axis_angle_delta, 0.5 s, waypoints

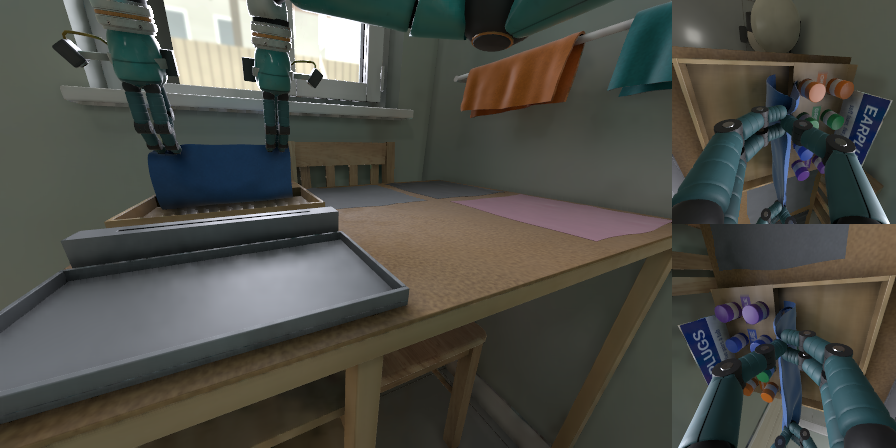R 658 -68 129, 34 2 -94, -94 -2 -34, 0, tips 0 -5 143, 12 5 145, -12 5 145. L 652 110 127, 33 1 -94, 94 2 33, 0, tips 0 5 143, 12 -5 145, -12 -6 145. Base. Head -19 19. Camera 178 -30 123, 90 -31 -32, -32 -95 0

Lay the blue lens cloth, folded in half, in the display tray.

right position: -4.8 -0.1 -4.3; rotation: -0.04 1.00 -0.01 8.1; gripper: 0.0; thumb: 0.0 1.5 -0.8; index: 0.0 -1.2 -0.5; middle: 0.0 -1.3 -0.6
left position: -4.9 -0.1 -4.3; rotation: -0.03 1.00 0.01 8.2; gripper: 0.0; thumb: 0.0 -1.4 -0.8; index: 0.0 1.1 -0.5; middle: 0.0 1.1 -0.6
head: 0.1 0.0
